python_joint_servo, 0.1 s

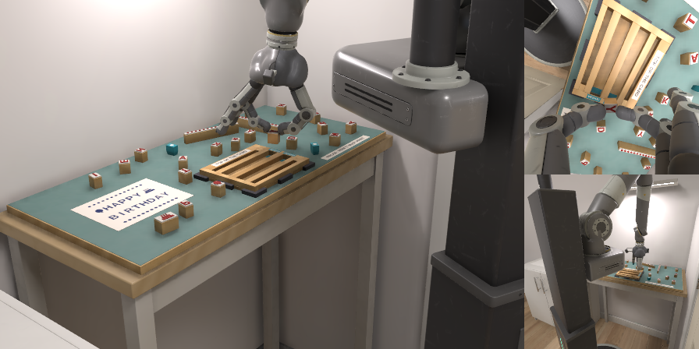R joints 7 37 21 128 -41 17 -7, 474 108 943, 7 7 -99, 67 74 10, 14, tips 0 -21 158, 30 101 174, 0 17 160, -30 101 174. Torso joints 902. Base. Camera -675 661 1387, 84 -38 -39, -42 -91 -1
arm.servo_j([0.116, 0.640, 0.364, 2.242, -0.708, 0.300, -0.127])
arm.gripper.move(0.014)
arm.move_thumb(0.000, -0.021, 0.158)
arm.move_index(0.030, 0.101, 0.174)
arm.move_middle(0.000, 0.017, 0.160)
arm.move_ring(-0.030, 0.101, 0.174)
torso.move(0.902)
base.move(0.000, 0.000, 0.000)

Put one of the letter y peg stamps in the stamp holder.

arm.servo_j([-0.057, 0.607, 0.308, 2.311, -0.796, 0.225, 0.267])
arm.gripper.move(0.000)
arm.move_thumb(0.000, -0.016, 0.155)
arm.move_index(0.030, 0.098, 0.175)
arm.move_middle(0.000, 0.009, 0.156)
arm.move_ring(-0.030, 0.098, 0.175)
